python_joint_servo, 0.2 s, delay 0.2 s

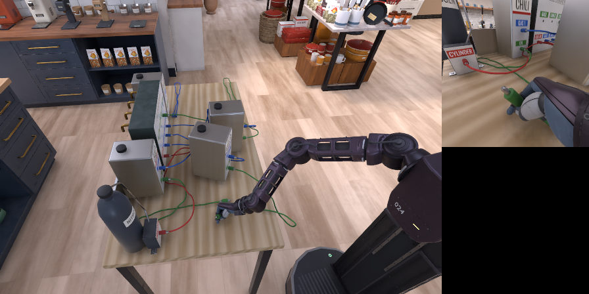R joints 60 42 -95 70 13 -47 153, 634 -290 884, 57 28 -77, 42 -91 -3, 0, tips 8 45 99, 16 30 100, 6 38 51, -9 36 47, -18 35 43. Torso joints 771. Base. Camera 745 189 1830, -18 -68 -71, -96 27 0
arm.servo_j([1.053, 0.740, -1.665, 1.223, 0.229, -0.815, 2.671])
arm.gripper.move(0.000)
arm.move_thumb(0.008, 0.045, 0.099)
arm.move_index(0.016, 0.030, 0.100)
arm.move_middle(0.006, 0.038, 0.051)
arm.move_ring(-0.009, 0.036, 0.047)
arm.move_little(-0.018, 0.035, 0.043)
torso.move(0.771)
base.move(0.000, 0.000, 0.000)

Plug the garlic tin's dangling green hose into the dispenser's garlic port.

arm.servo_j([1.034, 0.674, -1.658, 1.130, 0.210, -0.827, 2.681])
arm.move_thumb(0.016, 0.062, 0.091)
arm.move_index(0.019, 0.017, 0.090)
arm.move_middle(0.006, 0.038, 0.052)
